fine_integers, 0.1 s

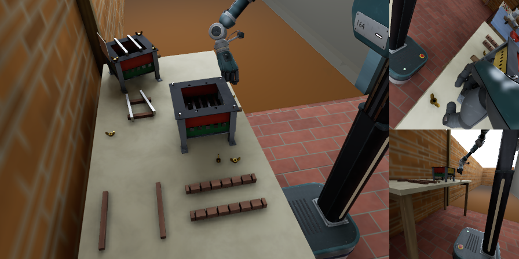R 369 -371 894, -2 1 -100, -18 98 1, 18, tips 17 23 106, 17 69 108, 6 44 75, -10 40 66, -21 39 60. Base. Camera 686 648 1594, -10 -72 -68, -98 18 -4
36928,-37142,89371,2878,-31130,-143,1818,1674,2313,10646,1732,6893,10794,599,4368,7457,-974,3999,6633,-2139,3919,5973,0,0,0

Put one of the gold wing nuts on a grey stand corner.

36991,-37037,84970,2881,-31166,-174,1695,1674,2413,10646,1770,6723,10771,621,4390,7458,-975,4002,6626,-2152,3916,5950,-6,0,-5
